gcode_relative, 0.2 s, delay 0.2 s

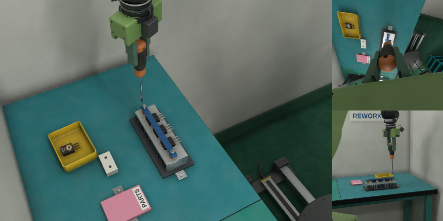R 795 -55 235, 4 -4 -100, -46 -89 2, 31. Base. Camera 625 533 769, 12 -64 -76, -99 -17 -1

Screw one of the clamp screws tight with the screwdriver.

G91 G1 X0.0 Y0.0 Z0.0 A0.0 B0.0 C0.0 S1.3
